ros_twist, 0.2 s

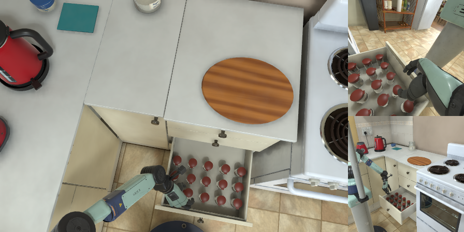R 28 -389 570, -33 -23 -92, -57 82 -1, 50, tips 15 14 124, 24 80 126, 6 79 125, -10 41 66, -22 39 59. Camera 79 -357 1819, 5 -28 -96, -98 -17 0

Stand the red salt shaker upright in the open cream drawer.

twist: {linear: {x: 0.055, y: 0.034, z: 0.145}, angular: {x: 0.00, y: 0.00, z: 0.00}}
gripper: {position: 0.050}
thumb: {thumb_x: 0.000, thumb_y: 0.000, thumb_z: 0.000}
index: {index_x: 0.000, index_y: 0.000, index_z: 0.000}
middle: {middle_x: 0.000, middle_y: 0.000, middle_z: 0.000}
ring: {ring_x: 0.000, ring_y: 0.000, ring_z: 0.000}
little: {little_x: 0.000, little_y: 0.000, little_z: 0.000}
